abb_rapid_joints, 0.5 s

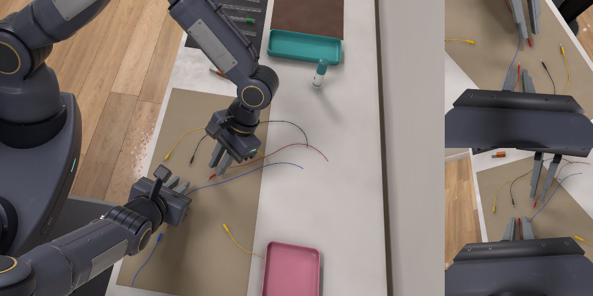R joints 12 49 25 121 107 13 0, 427 41 33, 23 77 -59, 96 -29 0, 14. L joints 1 51 10 80 -10 66 61, 499 100 33, -27 -28 -92, -73 69 0, 14. Torso joints 464. Camera 551 -404 885, -5 54 -84, 99 16 4
T_ROB_R: MoveAbsJ [12.1,49.5,25.2,120.5,107.2,12.7,0.5], vmax, fine, tool0;
T_ROB_R: g_MoveTo 14.0;
T_ROB_L: MoveAbsJ [0.9,50.9,9.9,80.0,-9.7,65.6,61.1], vmax, fine, tool0;
T_ROB_L: g_MoveTo 14.1;
Set_torso [463.8];

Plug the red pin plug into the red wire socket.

T_ROB_R: MoveAbsJ [8.9,53.0,21.4,118.6,111.0,15.3,-3.9], vmax, fine, tool0;
T_ROB_L: MoveAbsJ [1.7,52.7,11.0,81.7,-11.3,62.3,62.3], vmax, fine, tool0;
Set_torso [464.7];
